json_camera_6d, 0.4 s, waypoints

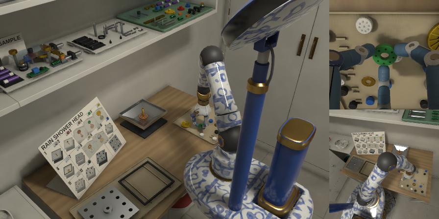R 208 85 1692, 2 81 59, -31 -56 77, 31, tips 0 -23 146, 21 12 146, -21 12 146. Base. Camera 1118, -2 -81 -59
{"arm": {"position": [0.208, 0.085, 1.692], "rotation": [-0.950, 0.199, -0.242, -0.313, -0.557, 0.769], "gripper": 0.031, "thumb": [0.000, -0.023, 0.146], "index": [0.021, 0.012, 0.146], "middle": [-0.021, 0.012, 0.146]}, "base": [0.000, 0.000, 0.000]}

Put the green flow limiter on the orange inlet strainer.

{"arm": {"position": [0.056, 0.025, 1.693], "rotation": [-0.938, 0.215, -0.271, -0.346, -0.544, 0.765], "gripper": 0.017, "thumb": [0.000, -0.019, 0.145], "index": [0.016, 0.010, 0.144], "middle": [-0.016, 0.009, 0.144]}, "base": [0.000, 0.000, 0.000]}
